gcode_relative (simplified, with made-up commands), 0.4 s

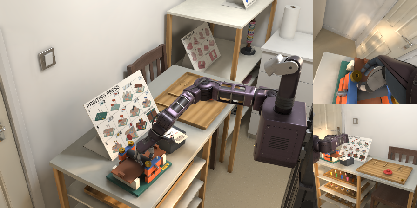R 557 128 118, 0 1 -100, 77 64 0, 24, tips 13 21 105, 20 57 105, 5 58 105, -9 34 55, -18 33 50. Base. Camera 170 1191 1153, 25 -80 -55, -95 -30 0

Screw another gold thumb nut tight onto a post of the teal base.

G91 G1 X-19.9 Y22.8 Z-0.3 A0.1 B0.1 C1.0 S24.7
